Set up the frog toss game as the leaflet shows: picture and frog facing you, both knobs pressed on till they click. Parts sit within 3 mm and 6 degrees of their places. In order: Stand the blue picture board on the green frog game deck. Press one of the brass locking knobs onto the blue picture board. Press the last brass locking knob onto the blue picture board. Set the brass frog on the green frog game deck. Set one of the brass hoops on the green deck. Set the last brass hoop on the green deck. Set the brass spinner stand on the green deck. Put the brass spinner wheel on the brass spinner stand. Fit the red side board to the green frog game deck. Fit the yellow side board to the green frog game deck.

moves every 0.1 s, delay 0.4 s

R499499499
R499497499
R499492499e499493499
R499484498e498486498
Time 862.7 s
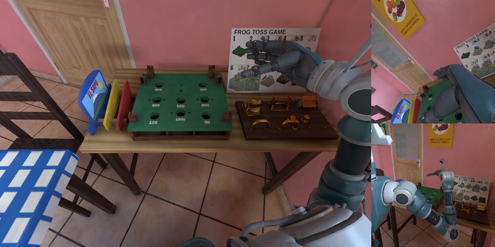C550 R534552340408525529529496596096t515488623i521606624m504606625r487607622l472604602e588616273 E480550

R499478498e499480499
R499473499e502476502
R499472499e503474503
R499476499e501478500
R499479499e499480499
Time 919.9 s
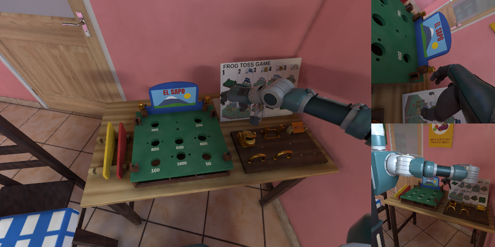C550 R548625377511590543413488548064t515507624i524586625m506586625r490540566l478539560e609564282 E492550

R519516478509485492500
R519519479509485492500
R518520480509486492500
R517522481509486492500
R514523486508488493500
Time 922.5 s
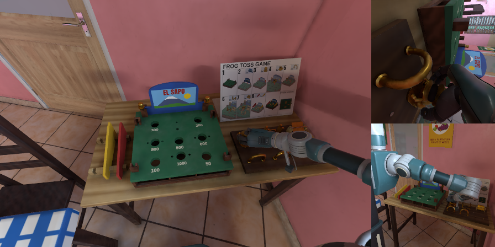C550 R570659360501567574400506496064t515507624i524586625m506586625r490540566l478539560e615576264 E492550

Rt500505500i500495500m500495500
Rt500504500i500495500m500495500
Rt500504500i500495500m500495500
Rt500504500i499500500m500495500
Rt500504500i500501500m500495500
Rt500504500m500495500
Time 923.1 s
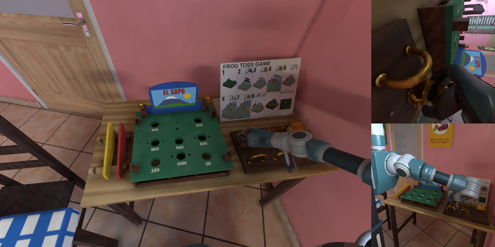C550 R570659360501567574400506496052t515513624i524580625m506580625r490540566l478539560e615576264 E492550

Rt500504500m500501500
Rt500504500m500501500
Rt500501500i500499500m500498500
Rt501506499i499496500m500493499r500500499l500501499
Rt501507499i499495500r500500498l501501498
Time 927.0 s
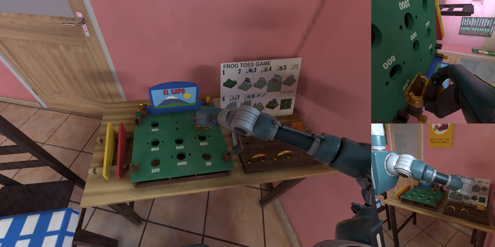C550 R513630366500562578400505496034t517524624i524575625m506572626r490543556l478542551e603584283 E492550

R480512500
R494515499
R499509498
hold
R499498498501500500500
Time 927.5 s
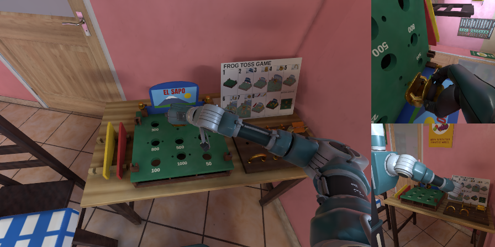C550 R488630368500561580400505495035t516524624i525575625m506572626r490543556l478542551e586595295 E492550

R499498498
hold
R499498499501500500500
R499499499504499500500
R500501499505499499500
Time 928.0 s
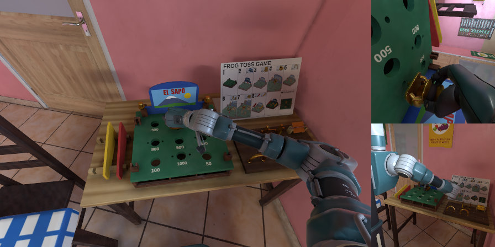C550 R487634368499560580400505495034t516524624i525574625m506572626r490543556l478542551e584598295 E492550

R500502498504499499500
R499501499
R499502499
R499503499
R499504498
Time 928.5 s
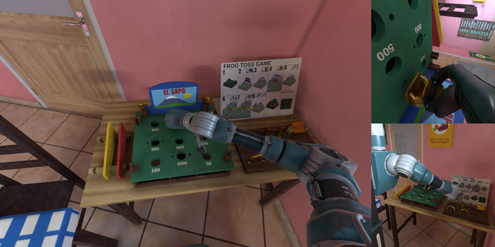C550 R487635369499556583400506495034t515524624i525574625m506572626r490543556l478542551e584599294 E492550

R499504498
R499504498
R499503499
R499503498
R499504498
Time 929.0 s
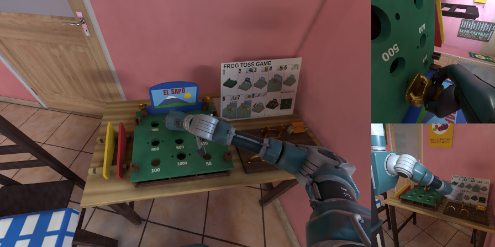C550 R487637369499556583400506494034t515524624i525574625m507572626r490543556l478542551e583601293 E492550

R499504498
R499504499
R499502499
hold
hold
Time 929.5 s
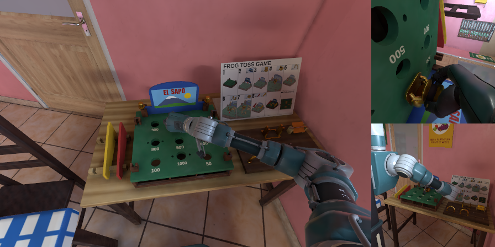C550 R487640369499555583400506494034t515524624i525574625m507572626r490543556l478542551e583602292 E492550

R499500498t500514497i499494499m500491497
Rt500502500i500499500m500498500
Rt500499500i500501500m500501500
Rt500499500i500502500m500502500
Rt500499500i500502500m500502500
Rt500499500i500503500m500503500
Rt500492500i500507500m500507500r500498502l500499501
Rt500487499i500510500m500510499r500498504l500499503
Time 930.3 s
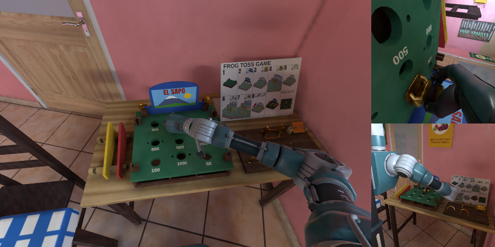C550 R487641369499555583400506494038t515521624i525575625m507573626r490543556l478542551e583603292 E492550

Rt500489500i499506500r500498507l501497504
Rt500495500i499501500l501499505
Rr500500502
Rt500501500r500500502l500500502
R500495498r500500502l500500502
R500486495
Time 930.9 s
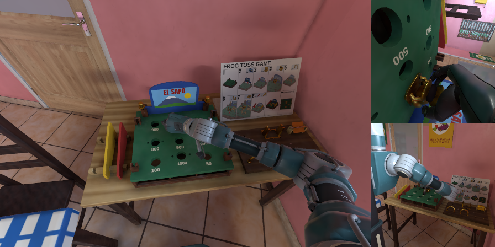C550 R487641369499555583400506494060t515510624i524586625m507583625r490541560l478540554e583603292 E492550

R499477492t500505500i500496500m500496500r500500502l500500502
R499472491499502500500t500510500i500490500m500490500
R501469493498506501500t500512500i500488500m500488500
R508469493497511502500t500501500i500499500m499499500
R517474491496515503500t501509499i500496499m499496499r500500499l501500499
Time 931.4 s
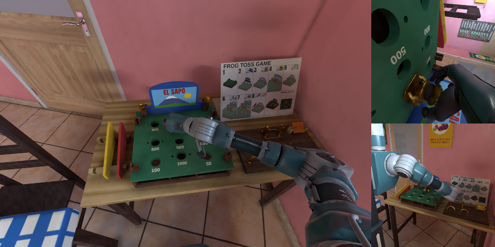C550 R487639368499555583400506494061t515509624i524584625m507585625r490541565l479539558e583602292 E492550

R529483488496517503500t500502500i500496500m500496500r500499500l501500500
R538490486495517502500t500503500
R542495485495518502500t500504500i500498500m500499500
R544498485496518503500t501515497i499494499m500494498r500501498l500500498
R544499484495518503500t500499500i500499500m500499500r500501500l500500501
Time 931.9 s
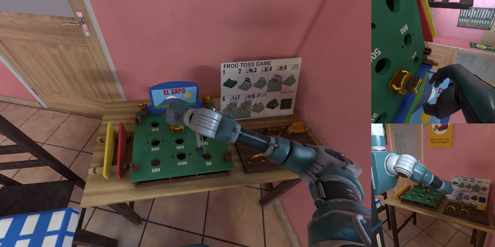C550 R491624364509559580400503509042t515519624i524575625m506576625r490541566l479539559e586599292 E492550

R545499484495517502500t500496501i500501501r500500501l500500501
R545499485495517502500
R545500485495518503500i500501500
R544502485495518503500
R544504485495518502500
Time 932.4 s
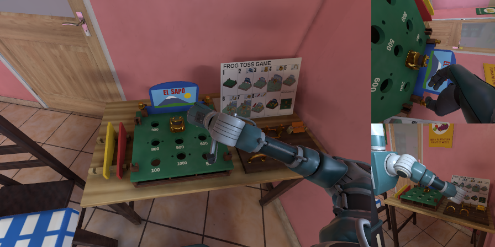C550 R515621356530567568409500541023t515530623i523567625m506568624r490540565l479539559e597597282 E492550

R544507486495517502500
R542510486495517502500e518472481
R541515486495518503500
R540519487495518503500
R540523488495517502500
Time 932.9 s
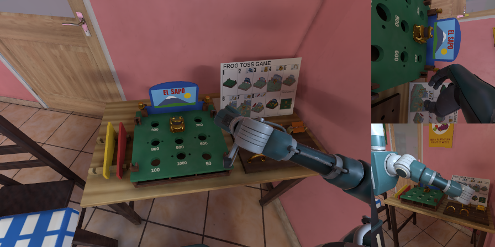C550 R541623348546575548427501568031t515524625i523570625m506570625r490540566l479539560e609587270 E492550

R539526489496517502500
R536529489496517503500
R530528491496514502500
R519525495
R509519498499502500500
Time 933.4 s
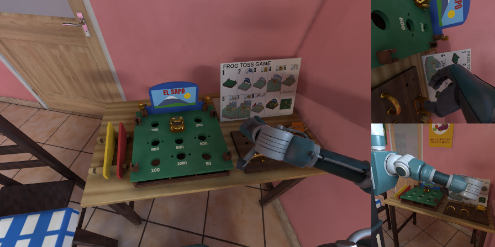C550 R564632340554581524452505588031t515524625i523570625m506570625r490540566l479539560e617575261 E492550

R502510499
hold
hold
R500507498500501500500
R502514497500502501500
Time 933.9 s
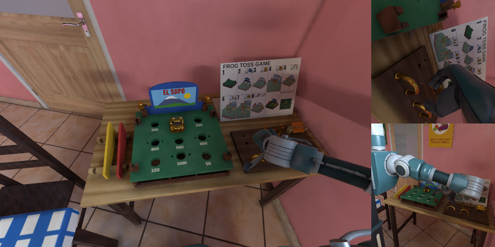C550 R578647336554583509470509595031t515524625i523570625m506570625r490540566l479539560e618573258 E492550

R504518497
R504518498
R502517499
R501513500
R501507499
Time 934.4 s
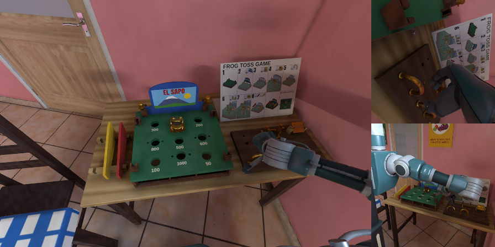C550 R579651336554584508472509595031t515524625i523570625m506570625r490540566l479539560e617575258 E492550

R500502499
hold
Rt500504500i500497500m500498500
Rt500506500i500495500m500495500
Rt500506500i500495500
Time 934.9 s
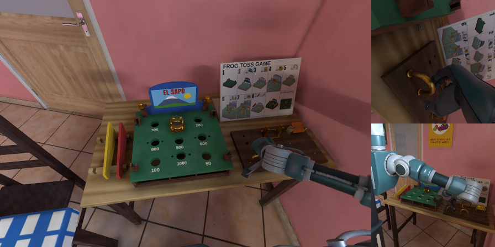C550 R580658336554584508472509596031t515524625i523570625m506570625r490540566l479539560e616579257 E492550

Rt500505500i500495500m500495500
Rt500504500i500495500m500495500
Rt500505500i500495500m500495500
Rt500505500i500494500m500495500
Rt500505500i500494500m500495500
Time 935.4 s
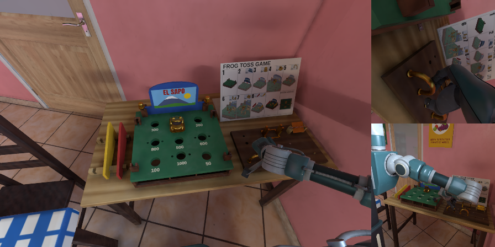C550 R580659336554584508472509596021t515529625i523565625m506565625r490540566l479539560e616579257 E492550

Rt500505500i500494500m500495500
Rt500501500i500499500m500495500
Rt500505498i499497499m500498499r500500499l500500499
Rt501511496i499495498m499497498r500500497l500500498
Rt501514495i499494497m499496497l501500497
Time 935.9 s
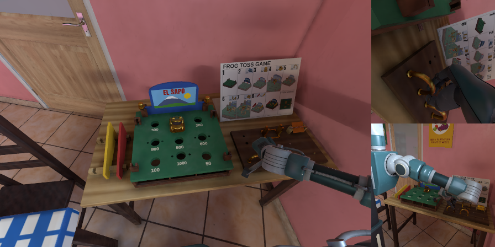C550 R580659336554584508472509596007t515536625i524557626m506558625r490540566l479539560e616579257 E492550

Rr500500497
Ri499493497m500494497r500500497l501501497
Rr500500497
Ri498493498r500500497l500500498
R499498499t501512496r500500497l500500498
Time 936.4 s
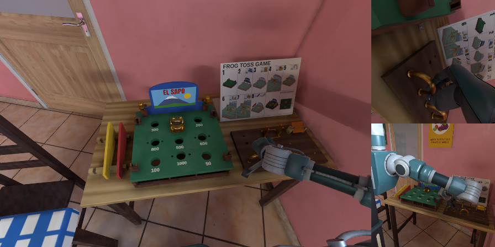C550 R580659336554584508472509596003t515538624i524556625m506556625r490540564l479539557e616579257 E492550

R499489499
R499479499t501513496r500501498l500501498
R497474499i498492497m500493497r500501498l500501498
R494473500
R484472501r499501499l500501499
R473471502
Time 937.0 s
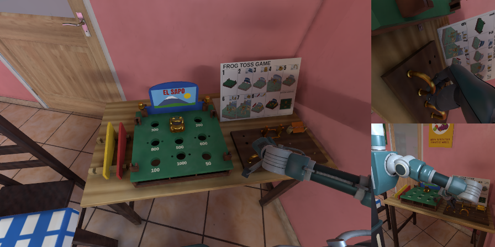C550 R580657336554584508472509595003t515538624i524555626m506556625r490540559l479540553e617578257 E492550

R464470503
R460470504r500502499
R457470505500501500500
R456472505e475532531
R453476505e469530536
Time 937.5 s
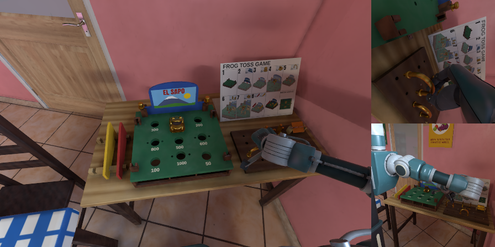C550 R574643337554584508472509596003t515538624i524556626m506556625r490541557l478541551e617576259 E492550

R452480505
R450484505
R449488506
R449493506
R449497505
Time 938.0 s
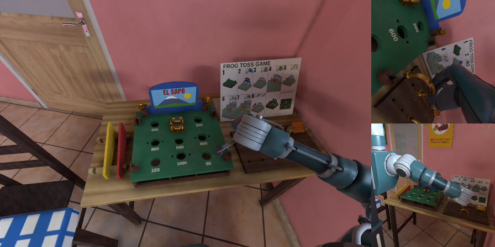C550 R551628340554584508472509596003t515538624i524556626m506556625r490543556l478542551e604593274 E492550

R448499505
R447500506e453506524
R448502506e457497524
R448503506e461490525
R449505506e459491521
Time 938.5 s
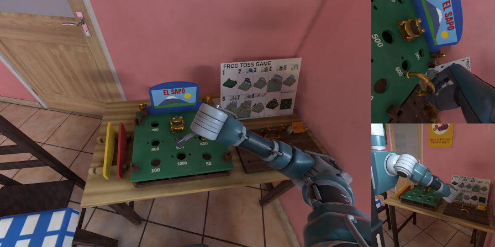C550 R524623343554584508472509596003t515538624i524555626m506556625r490543556l478542551e579605293 E492550

R449506506e456497514
R449508506e455500508
R449509506e455500504
R455511505e460499501
R463513503e468500499
